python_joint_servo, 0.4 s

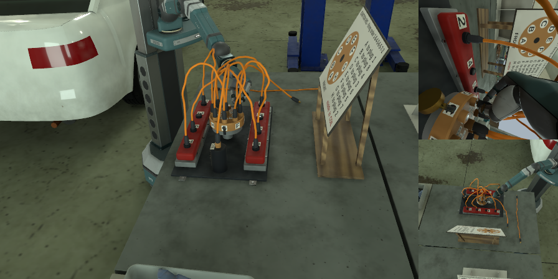R joints 18 67 48 2 -64, 866 -291 992, 39 -70 -60, 88 47 3, 2, tips 16 34 123, 16 58 126, 7 45 63. Torso joints 664. Base. Camera 1786 -1186 1660, -65 52 -55, 66 75 -7
arm.servo_j([0.318, 1.173, 0.845, 0.033, -1.124])
arm.gripper.move(0.002)
arm.move_thumb(0.016, 0.034, 0.123)
arm.move_index(0.016, 0.058, 0.126)
arm.move_middle(0.007, 0.045, 0.063)
torso.move(0.664)
base.move(0.000, 0.000, 0.000)

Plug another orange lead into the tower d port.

arm.servo_j([0.320, 1.188, 0.839, 0.030, -1.124])
arm.gripper.move(0.000)
arm.move_thumb(0.019, 0.060, 0.112)
arm.move_index(0.021, 0.030, 0.112)
